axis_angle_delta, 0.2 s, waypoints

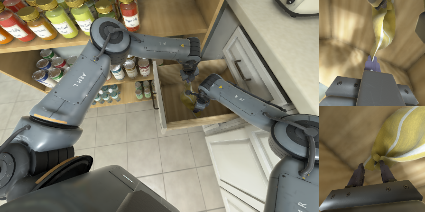R 545 -52 518, -2 -5 -100, 97 23 -3, 45. L 654 78 600, 25 -13 -96, -71 65 -27, 3. Base. Head 31 69. Camera 208 29 1184, 31 19 -93, 52 -85 0

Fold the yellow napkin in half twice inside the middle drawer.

right position: 0.2 0.6 -0.5; rotation: 0.07 -0.01 1.00 8.5
left position: 0.0 0.0 0.0; rotation: 0.40 0.07 -0.91 0.1; gripper: 0.1
base: 0.0 0.0 0.0
